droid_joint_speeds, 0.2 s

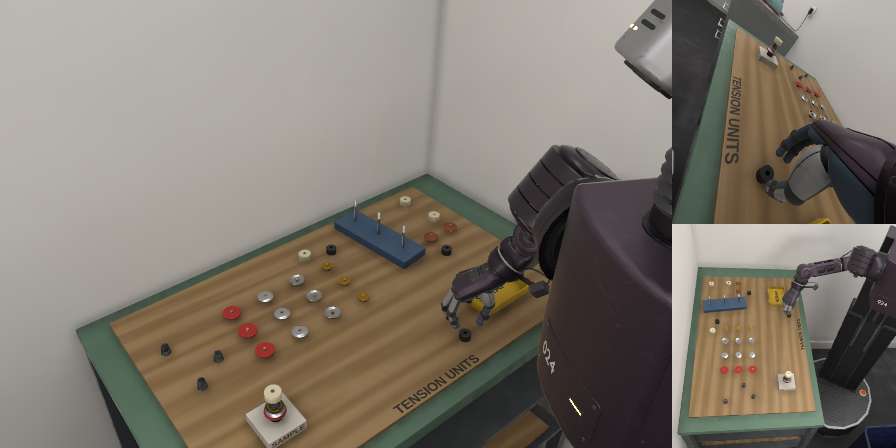R joints -57 -1 59 120 74 -57 -51, 65 -392 54, 0 0 -100, 99 -15 0, 30, tips 12 18 104, 20 60 105, 5 61 105, -8 34 55, -18 33 50. Torso joints 802. Base. Camera 377 370 837, -8 -81 -58, -99 12 -2

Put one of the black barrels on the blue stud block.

[0.03, -0.01, -0.03, -0.04, -0.02, 0.02, -0.03, 0.62, 0.000, 0.000, 0.000, 0.000, 0.000, 0.000, 0.000, 0.000, 0.000, 0.000, 0.000, 0.000, 0.000, 0.000, 0.000, 0.000, 0.000, 0.000, 0.00]
